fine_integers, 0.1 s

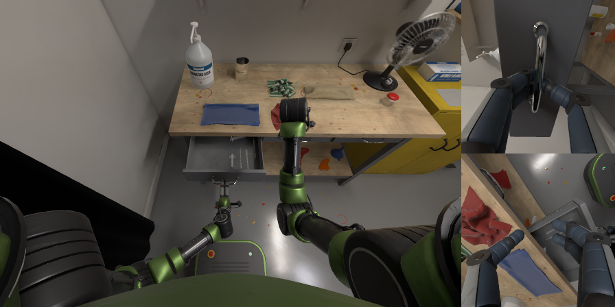R 586 -240 1048, 12 -7 -99, -86 49 -14, 40, tips 0 -29 145, 12 28 146, -12 28 146. L 453 31 797, 100 0 -4, -4 0 -100, 0, tips 0 3 142, 12 1 144, -12 0 143. Base. Head 0 58. Camera 103 1 1645, 53 0 -85, 0 -100 0
58572,-23973,104784,-15322,26505,-1826,4011,0,-2913,14502,1151,2823,14649,-1152,2793,14630,45262,3063,79738,-12405,12352,-11897,0,0,321,14170,1151,74,14375,-1152,-31,14341,0,0,0,8,10127

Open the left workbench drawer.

58545,-24009,104808,-15316,26500,-1821,4039,0,-2919,14497,1152,2818,14656,-1151,2783,14636,43960,2916,79874,-12399,12355,-11905,0,0,-1950,12680,1151,1850,13281,-1151,1616,13278,-10,1,1,4,10126
